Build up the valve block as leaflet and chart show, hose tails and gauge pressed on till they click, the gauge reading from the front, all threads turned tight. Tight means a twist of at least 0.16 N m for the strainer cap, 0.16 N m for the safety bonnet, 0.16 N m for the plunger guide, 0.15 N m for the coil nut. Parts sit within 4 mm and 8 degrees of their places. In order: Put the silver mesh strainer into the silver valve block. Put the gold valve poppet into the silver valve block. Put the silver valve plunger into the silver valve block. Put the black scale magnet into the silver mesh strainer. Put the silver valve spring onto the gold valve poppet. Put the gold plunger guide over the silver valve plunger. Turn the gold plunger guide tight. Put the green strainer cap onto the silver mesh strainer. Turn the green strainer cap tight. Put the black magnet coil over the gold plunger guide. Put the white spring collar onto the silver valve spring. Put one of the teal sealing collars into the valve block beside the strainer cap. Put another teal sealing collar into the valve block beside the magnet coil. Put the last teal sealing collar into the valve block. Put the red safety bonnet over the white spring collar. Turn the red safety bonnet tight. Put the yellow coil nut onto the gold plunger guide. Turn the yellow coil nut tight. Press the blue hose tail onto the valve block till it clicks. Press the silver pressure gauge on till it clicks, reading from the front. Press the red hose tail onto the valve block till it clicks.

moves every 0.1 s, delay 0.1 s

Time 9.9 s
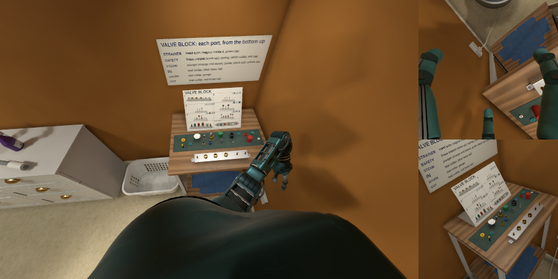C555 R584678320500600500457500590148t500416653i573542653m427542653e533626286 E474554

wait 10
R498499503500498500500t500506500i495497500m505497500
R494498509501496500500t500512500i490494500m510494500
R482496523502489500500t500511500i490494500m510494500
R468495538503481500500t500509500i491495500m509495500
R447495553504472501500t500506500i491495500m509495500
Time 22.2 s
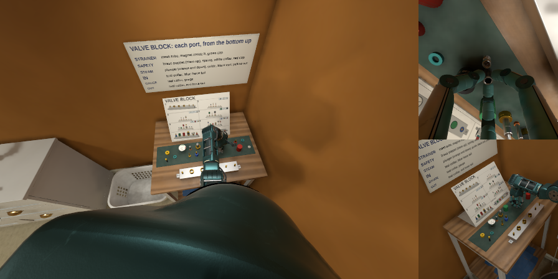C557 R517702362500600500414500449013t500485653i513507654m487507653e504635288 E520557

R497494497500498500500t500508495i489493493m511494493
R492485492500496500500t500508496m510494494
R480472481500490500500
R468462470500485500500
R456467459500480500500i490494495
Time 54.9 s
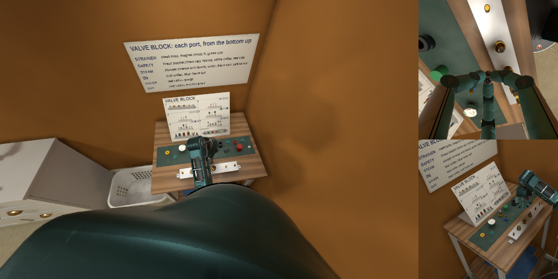C557 R499680334500600501431501428010t500486652i511506652m488507652e501646262 E520557

R479507476
R488510487499499501500
R495507496
hold
hold
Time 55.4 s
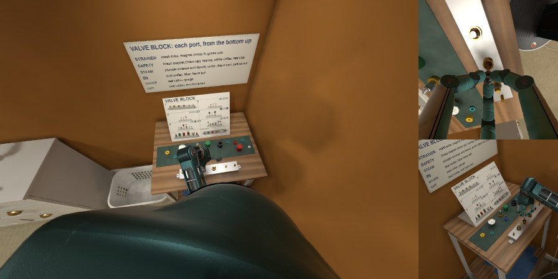C557 R491683325500600500432500426010t500486652i511506652m488507652e501647254 E520557

hold
R500500500500500499500
R499500500500500494500
R497500499500500489500
R496500499501500486500
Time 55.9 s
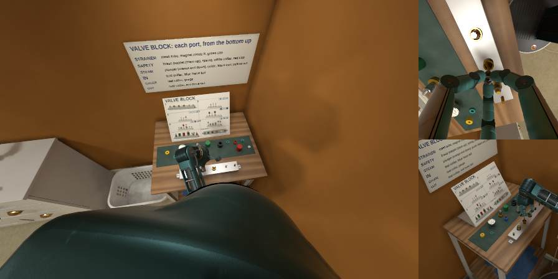C557 R491683325505600500432503427010t500486652i511506652m488507652e500647254 E520557

R497500500501500487500
R498501500500500491500
R500502500
R501504500
R501505500
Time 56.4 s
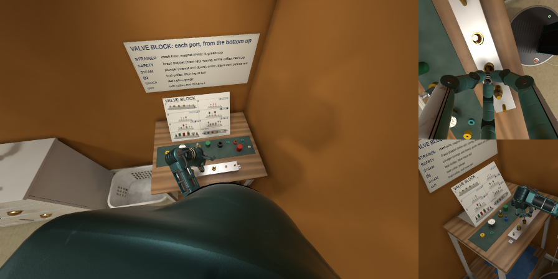C557 R490684325521598500434514427010t500486652i511506652m488507652e498646256 E520557

R500505500
R500505500
R500506500
R500506499t500505497i494496496m506496497
R500506500
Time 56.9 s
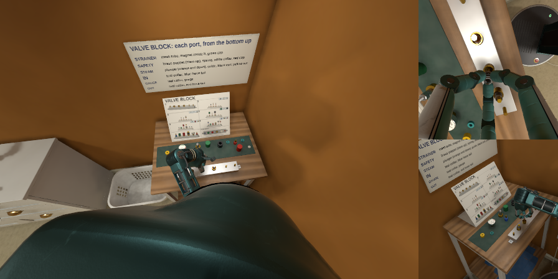C557 R490687325521598500434514427010t500486652i511506652m488507652e498646256 E520557

R500505500
R500505500
R500506500
R500506500
R501505500
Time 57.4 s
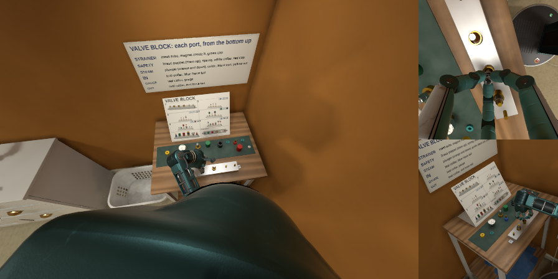C557 R490690325521598500434514427010t500486652i511506652m488507652e498647255 E520557

R501505500
R500505500
R500506500
R500506500
R500506500
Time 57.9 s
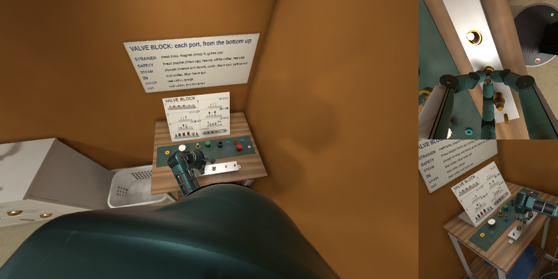C557 R490692325521598500434514427010t500486652i511506652m488507652e498647255 E520557

R500505500
hold
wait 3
Rt500503499i497498498m503498498
Rt500501500i499500500m501500500
Rt500499500i501500500m499500500
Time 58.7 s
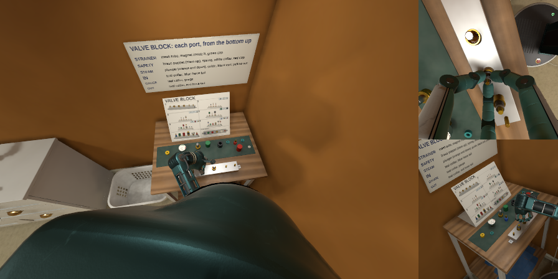C557 R490694325520598500434514427010t500486652i511507652m488507652e498647254 E520557

Rt500498500i501501500m499501500
Rt500498500i502501500m498501500
Rt500497500i502501500m497501500
Rt500497500i504502500m496502500
Rt500497500
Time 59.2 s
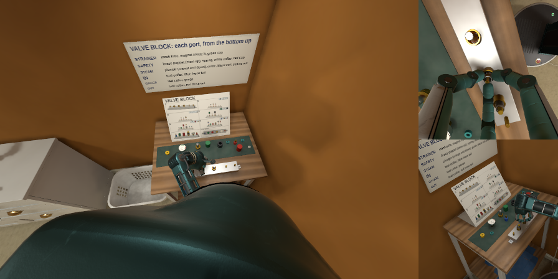C557 R490694325521598500434514427015t500484652i513508652m486508653e498647254 E520557

hold
hold
R500497500
R500492500
R500485501t500494500i505503500m495503500
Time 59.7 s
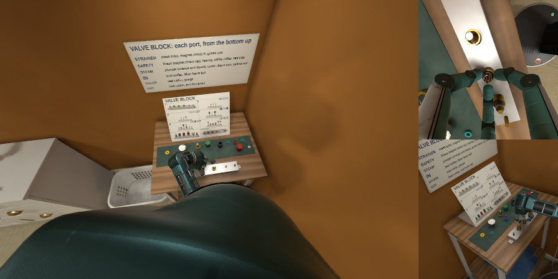C557 R490693325521598500434514427022t500480652i517510652m483510652e498647254 E520557

R500478503500499501500t500489500i510506500m491505500
R498479511500498502500t500489500m491505500
R496488524500495503500
R493497539499493505500
R491500552499490507500
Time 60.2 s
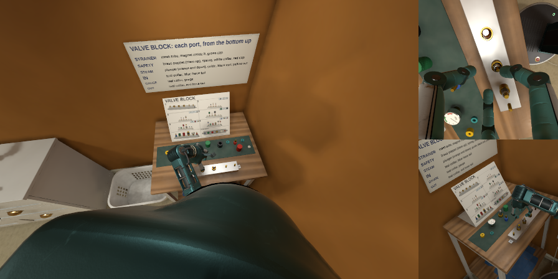C557 R489685332517599501437512423045t500469652i526515652m474515652e497646259 E520557

R489500560499489508500
R488500563499488508500
R489500558499489508500
R491501549500491507500
R494504535500493505500
